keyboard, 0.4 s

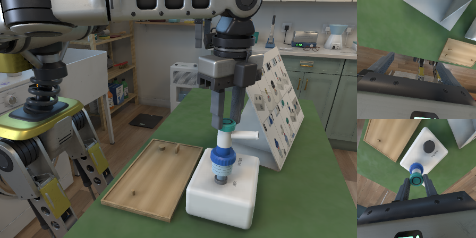R 92 207 436, 1 100 0, 84 0 54, 35. L 83 132 888, 0 100 0, -31 0 -95, 110. Camera 1251, 0 43 90, 100 -1 0

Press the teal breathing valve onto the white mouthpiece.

R> f9 x11
